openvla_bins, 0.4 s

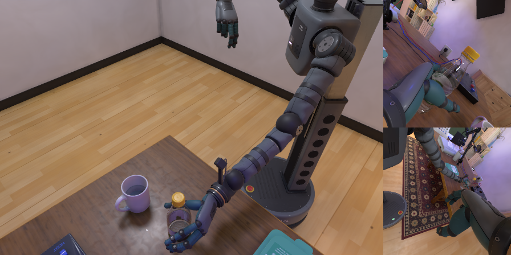R 142 -336 1035, 0 74 67, 15 66 -74, 73, tips 15 3 124, 24 90 125, 6 91 125, -10 41 65, -22 40 59. L -58 252 714, -97 24 5, -11 -60 79, 96, tips 15 10 123, 21 -103 125, 4 -105 125, -13 -105 122, -28 -102 104. Camera 769, 0 -74 -67

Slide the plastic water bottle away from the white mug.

128 128 128 128 128 128 195 128 128 128 128 128 128 128 128 128 128 128 128 128 128 128 171 115 123 127 127 129 255 128 128 128 129 127 128 128 128 128 128 128 128 128 128 128
